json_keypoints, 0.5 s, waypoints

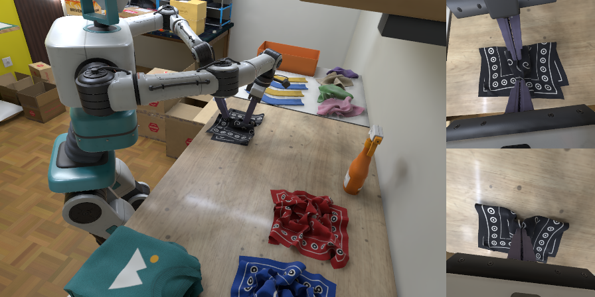R 559 -26 898, -16 11 -98, -59 -81 0, 2. L 487 27 900, 36 -26 -90, -58 -81 0, 2. Base. Camera 95 -926 1466, 31 75 -58, 94 -33 9
{"right": {"points": [578.2, -39.4, 1015.9, 565.2, -16.7, 898.2, 552.4, -34.5, 898.3]}, "left": {"points": [444.0, 57.2, 1008.3, 480.2, 17.7, 900.4, 492.9, 35.5, 900.4]}, "base": [0.0, 0.0, 0.000]}

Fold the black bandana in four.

{"right": {"points": [579.1, -40.2, 1016.2, 572.1, -7.1, 898.8, 545.5, -44.5, 898.8]}, "left": {"points": [444.0, 57.1, 1009.8, 473.3, 7.9, 901.9, 499.9, 45.2, 901.8]}}
